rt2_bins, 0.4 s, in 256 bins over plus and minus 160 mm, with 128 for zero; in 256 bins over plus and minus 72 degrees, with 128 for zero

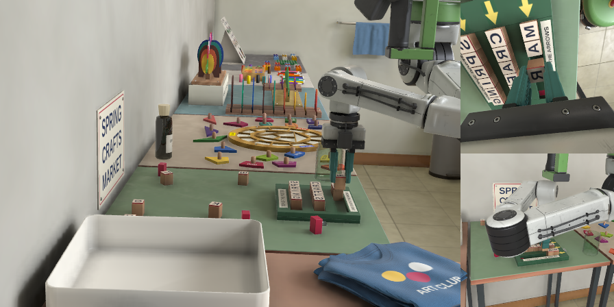R 543 165 73, 0 0 -100, -100 2 0, 24. Base. Camera 769 1767 508, 2 -97 -24, -100 -3 3

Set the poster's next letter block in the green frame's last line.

0 128 128 112 128 128 128 255 128 128 128
